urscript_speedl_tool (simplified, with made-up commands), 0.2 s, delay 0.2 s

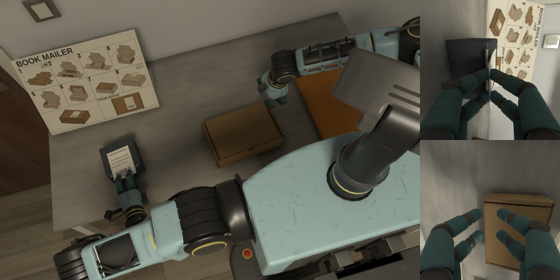R 111 929 604, -9 97 25, 33 26 -91, 19, tips 18 -18 131, 19 18 131, -19 17 131, -19 -18 131. L -364 1013 373, -37 21 90, -8 -98 19, 0, tips 18 4 130, 19 -5 131, -19 -4 130, -19 5 130. Base. Camera 1977, -8 90 44, 100 9 0

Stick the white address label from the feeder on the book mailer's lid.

right: speedl(in_tool([0.000, 0.001, -0.001, 0.00, 0.00, 0.00]), a=5)
right: rq_move(211)
right: set_thumb([0.000, 0.000, 0.000])
right: set_index([0.000, 0.000, 0.000])
right: set_middle([0.000, 0.000, 0.000])
right: set_ring([0.000, 0.000, 0.000])
left: speedl(in_tool([-0.002, 0.087, -0.068, 0.00, 0.00, 0.00]), a=5)
left: rq_move(255)
left: set_thumb([0.000, 0.000, 0.000])
left: set_index([0.000, 0.000, 0.000])
left: set_middle([0.000, 0.000, 0.000])
left: set_ring([0.000, 0.000, 0.000])
set_base([0.000, 0.000, 0.00])
